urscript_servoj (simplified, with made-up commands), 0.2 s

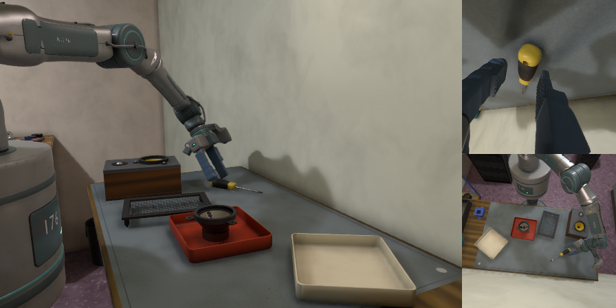R joints -55 80 45 -37 65 118, 552 516 841, 41 -37 -83, 68 73 0, 48. Torso joints 280. Base. Camera 365 -644 1140, 18 96 -19, 98 -19 -2
servoj([-0.9678, 1.4041, 0.7813, -0.6513, 1.1372, 2.0537])
rq_move(120)
set_torso([0.280])
set_base([0.000, 0.000, 0.0000])

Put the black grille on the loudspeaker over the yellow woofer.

servoj([-0.9705, 1.3668, 0.7999, -0.6449, 1.1541, 2.0427])
set_base([0.000, 0.000, -0.0001])
